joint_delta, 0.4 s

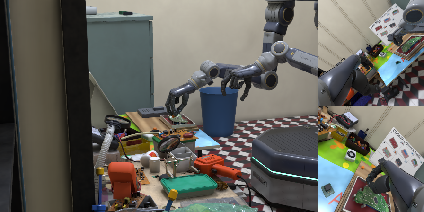R joints -21 20 7 80 -16 -51 17, 600 -97 394, 23 0 -97, 97 0 23, 0, tips 15 44 122, 23 48 123, 7 60 127, -10 43 56, -22 42 51. L joints 79 42 -111 129 4 -64 44, 430 132 508, 30 -7 -95, -93 20 -31, 57, tips 15 -10 124, 23 -83 125, 6 -83 125, -10 -41 66, -21 -39 59. Torso joints 169. Base. Camera 1129 1888 903, -22 -95 -23, -97 23 -2

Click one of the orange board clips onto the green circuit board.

R535525509401470683505500t504518491i498493497m498484491r500500500l500500500 L500500500500500500500501t500500500i500500500m500500500r500500500l500500500 B500500500
